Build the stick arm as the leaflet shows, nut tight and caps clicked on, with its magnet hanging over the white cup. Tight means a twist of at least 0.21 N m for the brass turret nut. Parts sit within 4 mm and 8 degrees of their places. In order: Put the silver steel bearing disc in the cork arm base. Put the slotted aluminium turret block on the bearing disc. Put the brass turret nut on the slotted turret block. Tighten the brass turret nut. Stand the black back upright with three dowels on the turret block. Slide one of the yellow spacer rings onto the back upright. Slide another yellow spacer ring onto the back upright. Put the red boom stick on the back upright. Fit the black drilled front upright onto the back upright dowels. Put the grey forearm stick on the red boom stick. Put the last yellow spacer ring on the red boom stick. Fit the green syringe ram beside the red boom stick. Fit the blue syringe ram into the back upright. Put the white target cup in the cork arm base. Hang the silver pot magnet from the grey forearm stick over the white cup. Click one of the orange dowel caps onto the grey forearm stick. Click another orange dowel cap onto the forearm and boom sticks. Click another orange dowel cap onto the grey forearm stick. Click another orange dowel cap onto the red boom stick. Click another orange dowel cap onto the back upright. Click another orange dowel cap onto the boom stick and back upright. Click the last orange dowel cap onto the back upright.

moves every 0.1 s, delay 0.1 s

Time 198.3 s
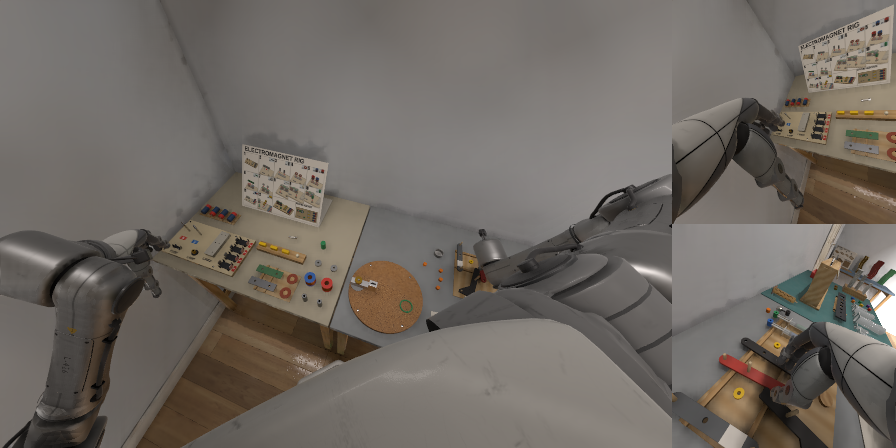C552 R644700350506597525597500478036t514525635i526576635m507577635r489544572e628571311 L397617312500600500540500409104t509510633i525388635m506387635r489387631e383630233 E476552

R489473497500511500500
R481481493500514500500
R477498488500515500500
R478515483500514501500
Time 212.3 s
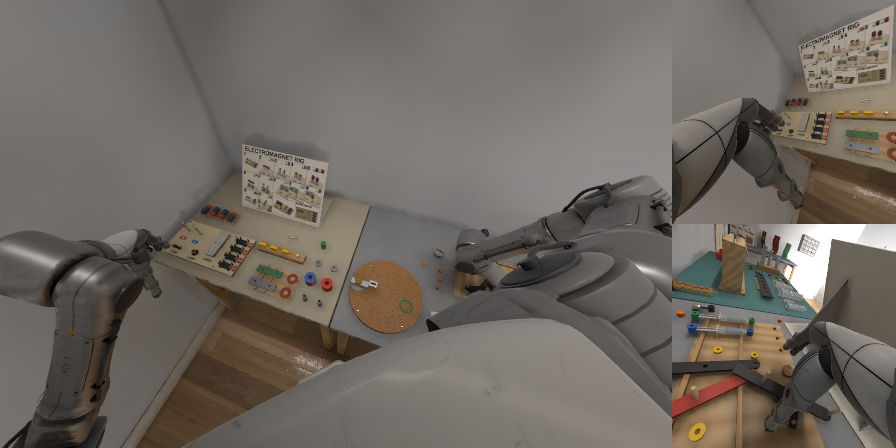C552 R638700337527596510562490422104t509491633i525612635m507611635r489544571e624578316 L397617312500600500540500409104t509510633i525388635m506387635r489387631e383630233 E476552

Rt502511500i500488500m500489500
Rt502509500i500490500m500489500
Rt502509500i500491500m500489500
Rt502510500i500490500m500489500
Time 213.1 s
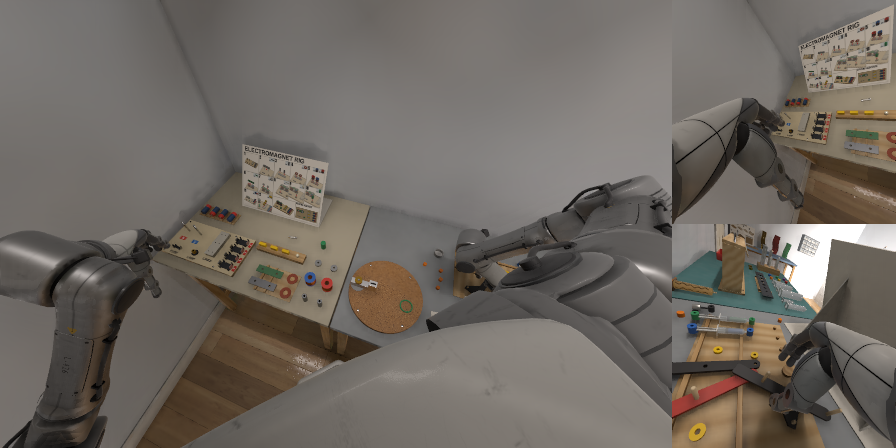C552 R638700337527596510562490422051t513516634i525584636m507583636r489544571e624578316 L397617312500600500540500409104t509510633i525388635m506387635r489387631e383630233 E476552

Rt501509500i500494499m500494499
Rt500502500i500495500m500496500
Rt500503500
Rt500504499i500498500m500498500
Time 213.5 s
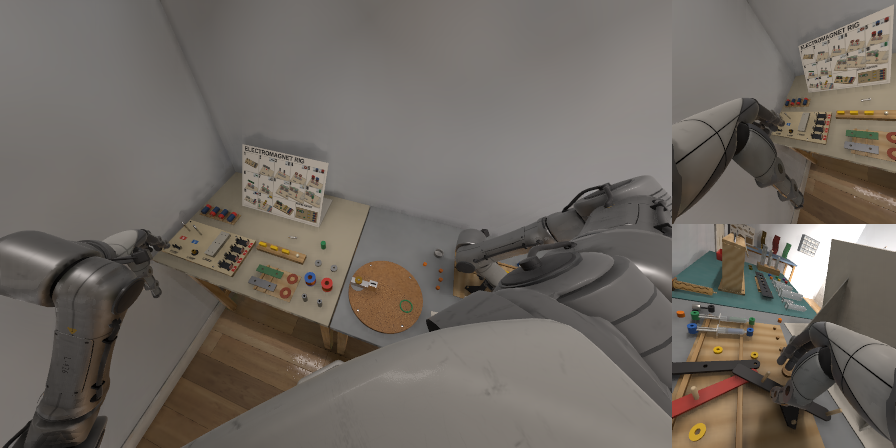C552 R638700337527596510562490422035t514524634i525576635m507576635r489544571e624578316 L397617312500600500540500409104t509510633i525388635m506387635r489387631e383630233 E476552

Rt500499500
Rt500501500i500501500m500501500
R499503499i500501500m500501500
R499508499
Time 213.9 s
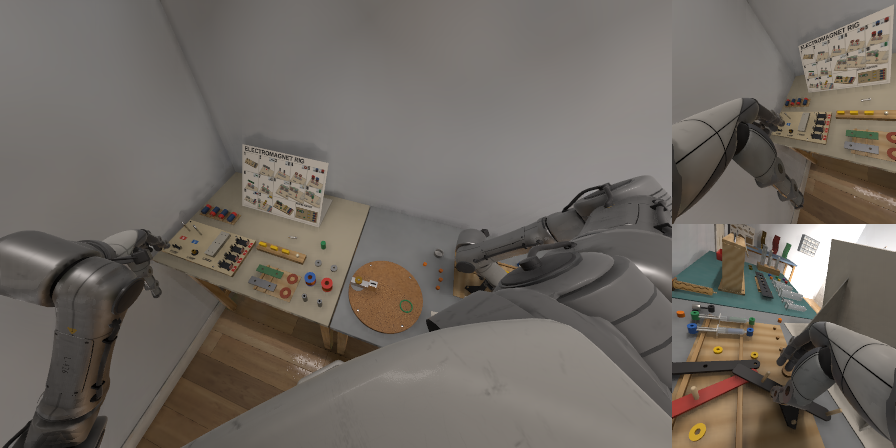C552 R638700337527596510562490422033t515526634i525575635m507575635r489544571e623578316 L397617312500600500540500409104t509510633i525388635m506387635r489387631e383630233 E476552

R500508498
Rm500499500
hold
hold
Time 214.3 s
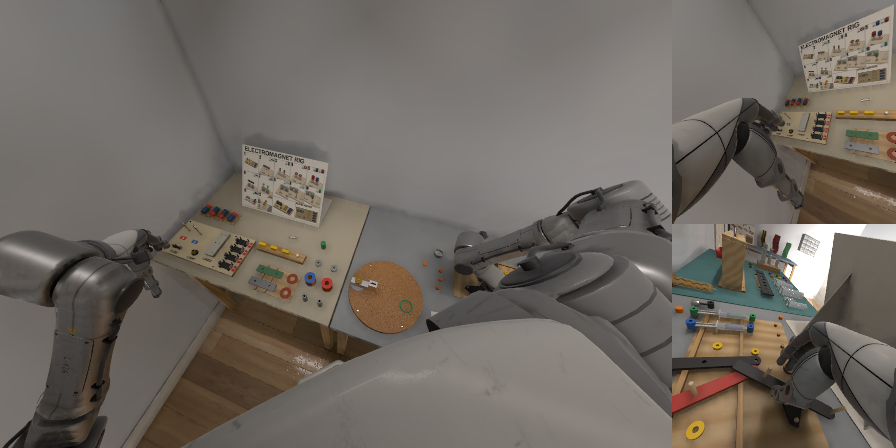C552 R638703336527596509562490422032t515527634i525575635m507575635r489544571e623580316 L397617312500600500540500409104t509510633i525388635m506387635r489387631e383630233 E476552

hold
R499505500
R500512500501501500500
R500513499
R499510499
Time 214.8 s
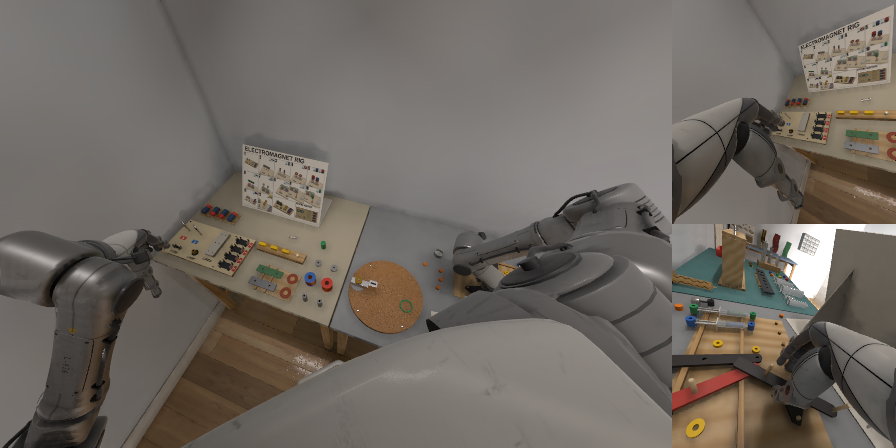C552 R638705337527596510562490422032t515527634i525575635m507575635r489544571e622583316 L397617312500600500540500409104t509510633i525388635m506387635r489387631e383630233 E476552

R499508499
R499507499
hold
R499500499
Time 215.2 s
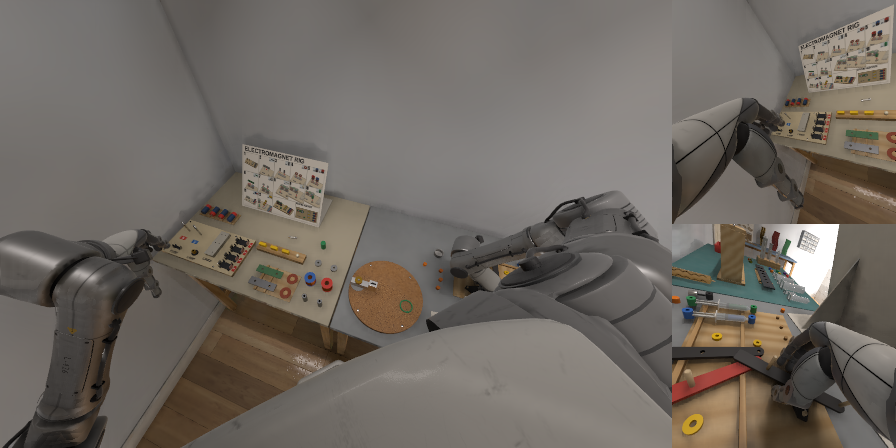C552 R638710337527596510561491422032t515527634i525575635m507575635r489544571e620587316 L397617312500600500540500409104t509510633i525388635m506387635r489387631e383630233 E476552

hold
hold
hold
Rt500502500i500497500m500497500
Rt501504500i500496500m500495500
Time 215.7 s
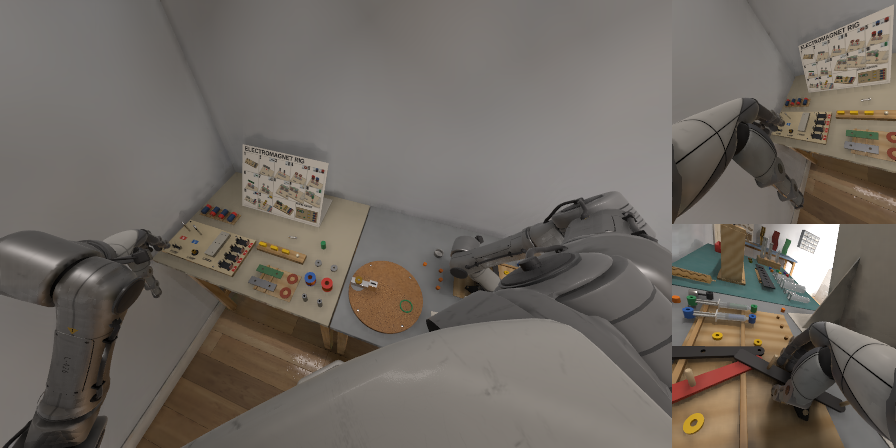C552 R638710337527596510561491422031t515527634i525575635m507575635r489544571e620587316 L397617312500600500540500409104t509510633i525388635m506387635r489387631e383630233 E476552

Ri500496500m500495500
Ri500496500m500495500
Rt500503500i500496500m500495500
Rt500503500i500496500m500495500
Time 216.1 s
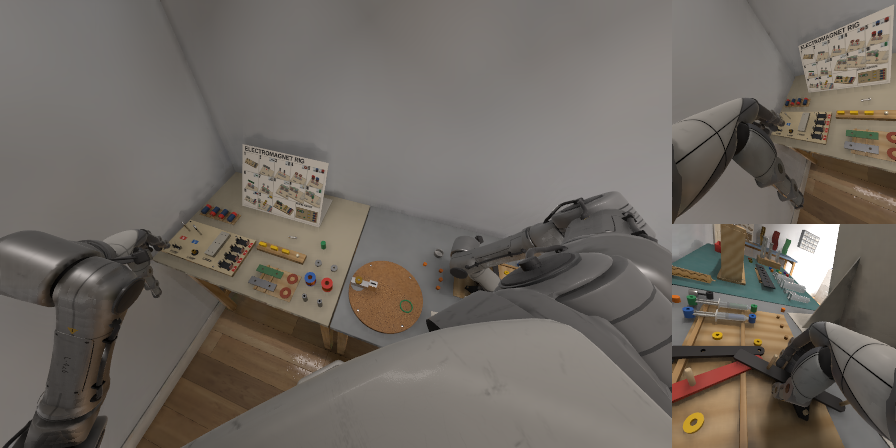C552 R638710337527596510561491422022t515531634i525570635m507568635r489544571e620587316 L397617312500600500540500409104t509510633i525388635m506387635r489387631e383630233 E476552

Ri500496500m500495500
Rt500499500i500496500m500500499
Ri500496500m500500499
Ri500495500
